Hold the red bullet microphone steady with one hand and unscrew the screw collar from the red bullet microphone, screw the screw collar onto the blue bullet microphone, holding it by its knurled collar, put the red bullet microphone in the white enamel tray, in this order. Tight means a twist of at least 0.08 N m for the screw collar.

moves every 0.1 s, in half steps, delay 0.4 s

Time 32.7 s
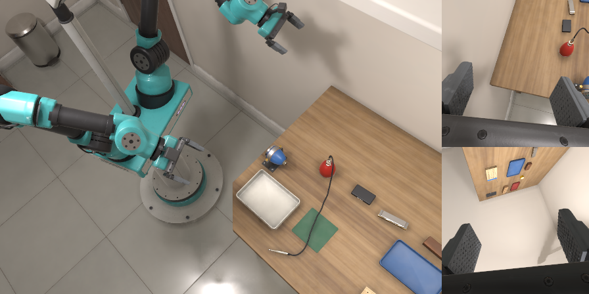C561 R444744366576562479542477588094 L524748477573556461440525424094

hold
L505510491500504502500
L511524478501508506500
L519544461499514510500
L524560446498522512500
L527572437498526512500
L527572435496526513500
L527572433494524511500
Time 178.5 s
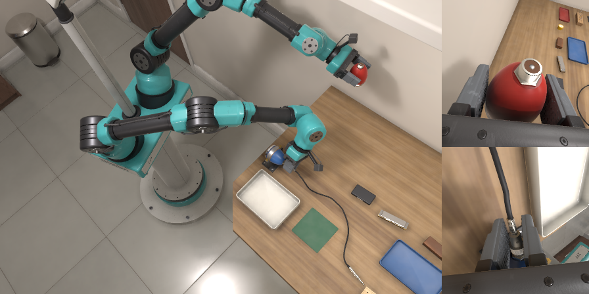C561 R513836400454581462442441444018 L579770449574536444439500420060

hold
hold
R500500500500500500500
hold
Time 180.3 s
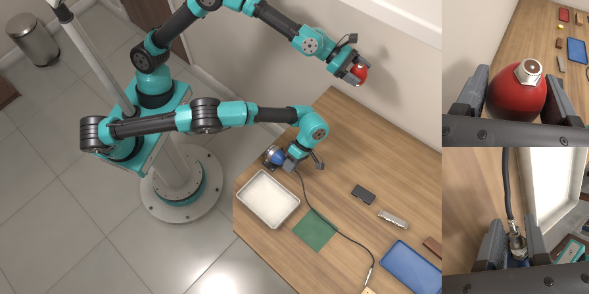C561 R513836400451577458445436447024 L579769448574536444439500420060

R505496505551500448500
R505496503549500450500
R505498503544500455500
R504498501537500460500
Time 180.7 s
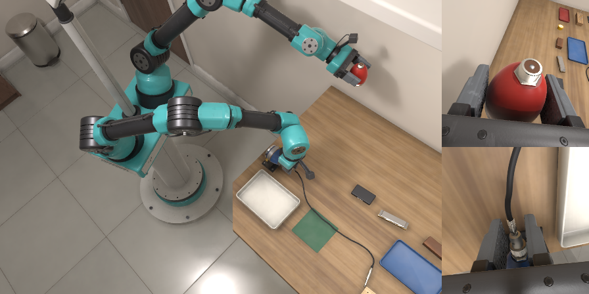C561 R514837402496600501427498431024 L579769449574536444439500420060

R503498504535498465500
R502496502535498465500
R504496501537500462500
R504496501537500462500
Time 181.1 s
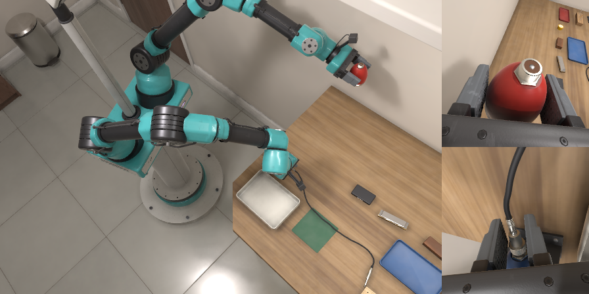C561 R515837403532588535436547440024 L579769448574536444439500420060

R504494499530498467500
R504494499521498477500
R504498499514500486500
R502500500
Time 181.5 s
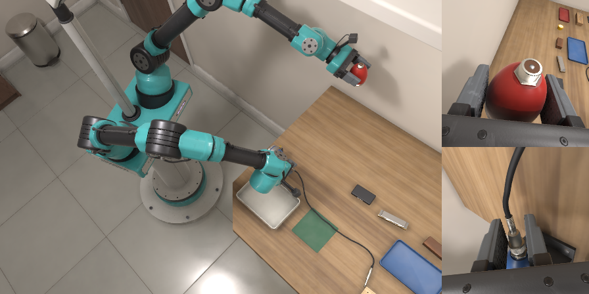C561 R516836403552566554452575455024 L579769449574536444439500420060

hold
hold
R500500500500500500476
hold
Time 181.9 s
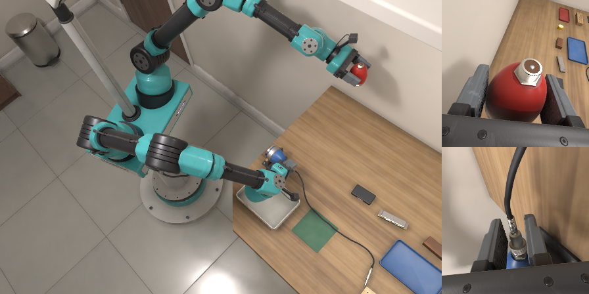C561 R516835403562546563466589468024 L579769449574536444439500420060

R500500500
hold
R500500500497498505500
R498502500486498516500
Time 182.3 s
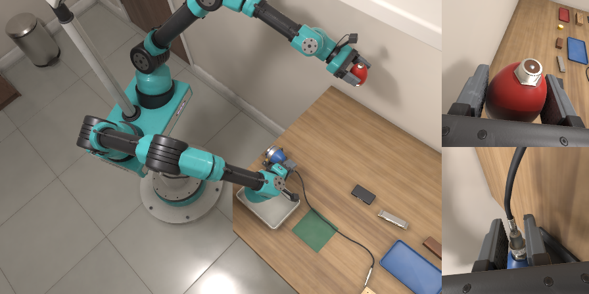C561 R516835403563545564467589469023 L579769448574536444439500420060

R498504500474500528500
R498506498467500535500
R496506499465500535500
R496504499467502535500
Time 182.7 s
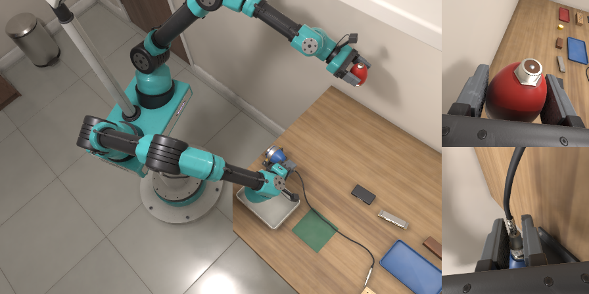C561 R516835403562547563466588468018 L579769449574536444439500420060

R496504499467502535500
R496504499465500537500 L500500502
R495504497463502538500
R495504497458502543500
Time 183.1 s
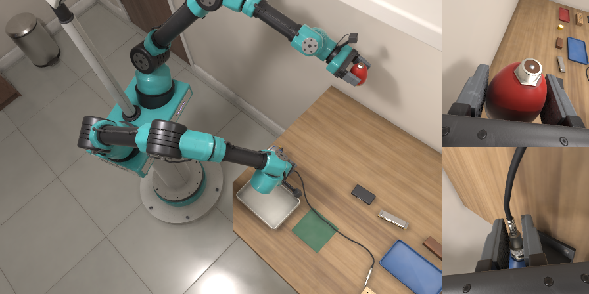C561 R516836403547573550448568449018 L579769449574536444439500420060

R495502495451502552500
R495502495446502556500
R495500495444502557500
R495498495445502554500
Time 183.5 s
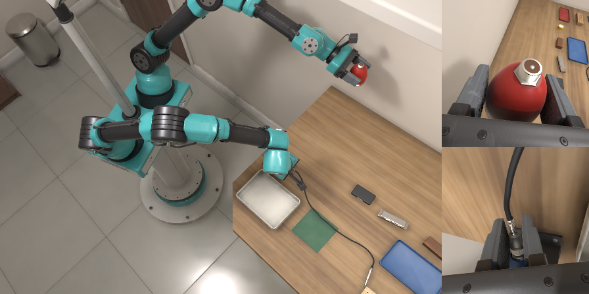C561 R515837402524593528433537436018 L579770449574536444439500420060

R495498495445502554500 L498498498
R495496495449502550500
R497496496456500543500 L500498500
R497498496470500529500
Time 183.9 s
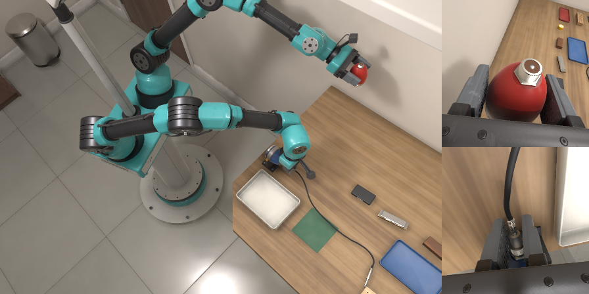C561 R514837401483598490429481432018 L579770449574536444439500420060

R498498498480502517510
R498498498489502508506
R498500500496500503500
hold
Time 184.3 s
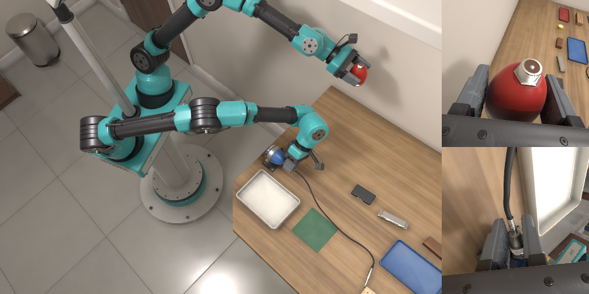C561 R513836400452579460444438445018 L579770449574536444439500420060

R500502500502500500500
R502502500512500486500
R502504502528500470500
R505502503544500453500
